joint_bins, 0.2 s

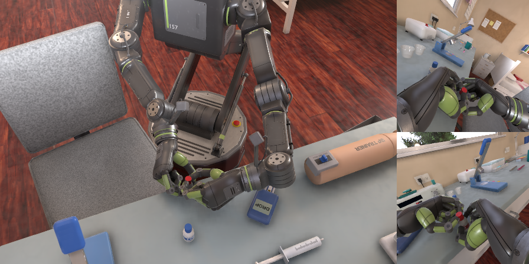R joints 83 -20 -90 35 -144 24 -67, 663 283 16, 22 81 -54, 97 -16 17, 8, tips 18 30 107, 18 63 109, 6 45 63, -10 43 56, -22 42 51. L joints 66 31 -17 36 99 -78 -3, 659 271 45, -10 -91 -40, -98 15 -9, 3, tips 17 -34 107, 18 -59 109, 7 -45 63, -10 -43 56, -22 -42 51. Torso joints 174. Camera 1031 474 720, -59 -27 -76, -41 91 -1

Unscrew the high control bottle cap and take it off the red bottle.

128 128 128 128 129 128 127 0 128 128 128 128 128 128 128 128 128 128 128 128 128 128 128 96 137 138 185 115 159 172 0 128 128 128 128 128 128 128 128 128 128 128 128 128 128 128 127
